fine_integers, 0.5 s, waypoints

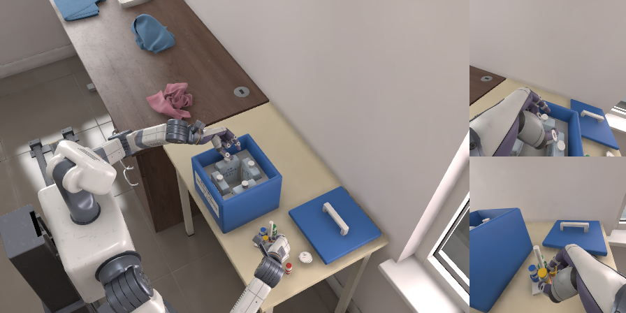R 560 -135 90, -4 71 -71, 100 6 0, 9, tips 15 29 124, 16 60 126, 7 45 63, -10 42 56, -22 41 51. L 580 131 290, 38 -66 -65, -87 -50 0, 20, tips 15 -22 124, 15 -71 125, 6 -43 74, -10 -41 66, -21 -39 59. Base. Camera 62 -807 1557, 31 56 -77, 87 -49 -1
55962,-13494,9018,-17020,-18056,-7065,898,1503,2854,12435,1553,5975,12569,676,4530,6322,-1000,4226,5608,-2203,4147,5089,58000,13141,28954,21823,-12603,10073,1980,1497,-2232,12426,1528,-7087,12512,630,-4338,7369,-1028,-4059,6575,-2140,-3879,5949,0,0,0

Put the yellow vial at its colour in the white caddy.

61494,-12852,7757,-17708,-17585,-7288,0,1700,4399,12022,1838,4568,12101,672,4528,6307,-1046,4174,5672,-2159,4154,5114,58014,13182,28936,21810,-12605,10072,1965,1563,-2260,12420,1521,-7051,12511,622,-4351,7394,-1040,-4064,6522,-2106,-3944,5885,3,-20,0
